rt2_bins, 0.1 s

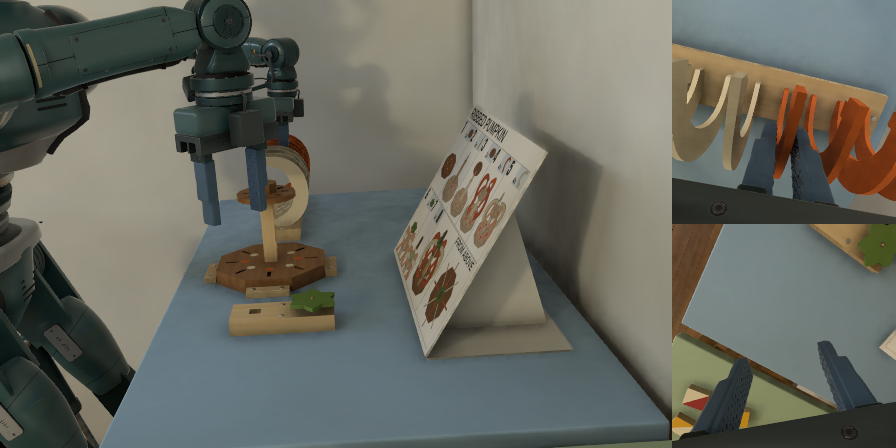R 440 -377 229, 0 0 -100, 70 71 0, 58. L 451 367 142, -4 0 -100, -1 100 0, 14. Base. Camera 558 -1210 455, 0 96 -29, 100 -1 -6

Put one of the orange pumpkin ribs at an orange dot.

0 128 128 128 128 128 128 121 128 128 128 129 128 128 255 128 128 128
